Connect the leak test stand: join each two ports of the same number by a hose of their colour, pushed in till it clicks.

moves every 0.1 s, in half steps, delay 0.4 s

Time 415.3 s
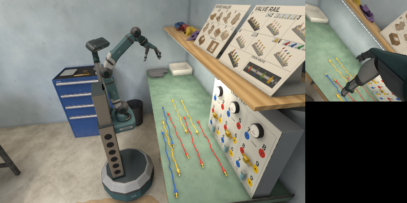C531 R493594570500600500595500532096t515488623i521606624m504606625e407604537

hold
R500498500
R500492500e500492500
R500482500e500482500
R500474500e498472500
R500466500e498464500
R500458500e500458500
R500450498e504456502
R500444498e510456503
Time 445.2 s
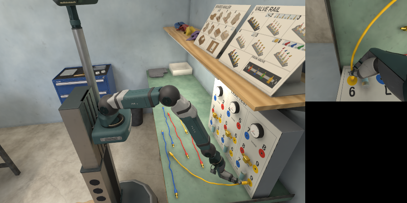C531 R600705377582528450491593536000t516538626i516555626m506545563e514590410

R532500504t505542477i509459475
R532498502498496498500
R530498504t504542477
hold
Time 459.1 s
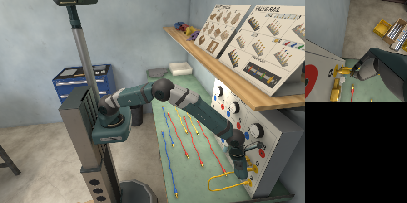C531 R601677373549575544477560424000t513535625i517551626m506545562e508579403

R528502504
R526502502
R520502503
R520502501
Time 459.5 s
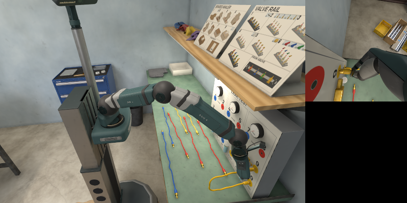C531 R604677373549575545477560423000t513536625i516552626m506545562e509582403

hold
hold
hold
hold
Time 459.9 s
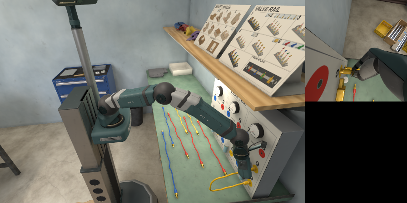C531 R605677373548575545478560423000t512537624i516553626m506545562e510584403

R520502503
R514502501t507533484i507466480m500499501
R508502499500502498500t505513494i502487493m500499505
R502502498t504491499i500512499m500499507
R494498494500502498500t504483500i499519499m500498508
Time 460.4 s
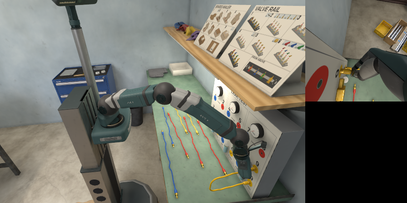C531 R605677373548575545478560423000t511537624i516553626m506545562e510584403

R473490486500504498500t505480501i499521499m500498505
R446484480498504498500t502487501i499513500m500499504
R414476470492488499500t500496501i499503501
R387474466484470499500i500499501m500501502
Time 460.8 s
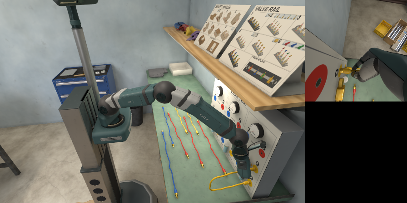C531 R604677373548575545478560423000t511535623i516557625m507544568e509582404

R374480471478456500500t500502500
R371488485474450500500
R372504503470446502500
R377518523470442502500
